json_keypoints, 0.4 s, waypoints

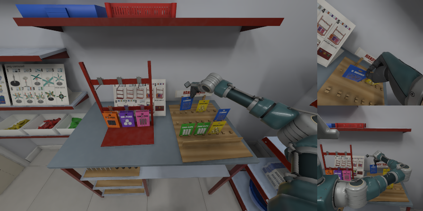R 684 -323 240, 23 -1 -97, 96 -13 23, 0, tips 15 39 125, 17 51 126, 7 44 64, -10 42 58, -22 41 52. Base. Camera 135 -14 627, 77 -12 -62, -16 -99 0
{"arm": {"points": [655.7, -321.1, 356.6, 674.1, -321.3, 237.6, 693.4, -323.9, 242.3], "thumb": [15.2, 38.9, 124.8], "index": [16.6, 51.2, 125.5], "middle": [6.6, 44.4, 64.0], "ring": [-10.4, 42.3, 57.6], "little": [-21.9, 41.2, 52.3]}, "base": [0.0, 0.0, 0.000]}

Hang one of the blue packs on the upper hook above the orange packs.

{"arm": {"points": [656.2, -321.6, 356.4, 674.4, -321.4, 237.4, 693.7, -324.0, 242.0], "thumb": [16.9, 48.0, 122.1], "index": [17.6, 44.5, 123.6], "middle": [6.6, 44.5, 64.0], "ring": [-10.6, 42.5, 57.5], "little": [-21.3, 40.4, 52.9]}, "base": [1.5, -2.1, -0.001]}
